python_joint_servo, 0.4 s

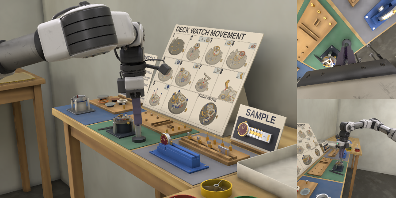R joints 44 105 -94 115 -80 81 85, 676 103 903, 3 -2 -100, -25 -97 1, 8. Torso joints 610. Base. Camera 369 -1132 1281, 26 93 -25, 96 -28 -5
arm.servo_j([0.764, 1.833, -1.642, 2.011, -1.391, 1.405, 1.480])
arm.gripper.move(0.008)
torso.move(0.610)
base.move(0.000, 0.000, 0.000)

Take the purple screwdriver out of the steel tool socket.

arm.servo_j([0.774, 1.872, -1.580, 2.001, -1.330, 1.446, 1.454])
arm.gripper.move(0.000)
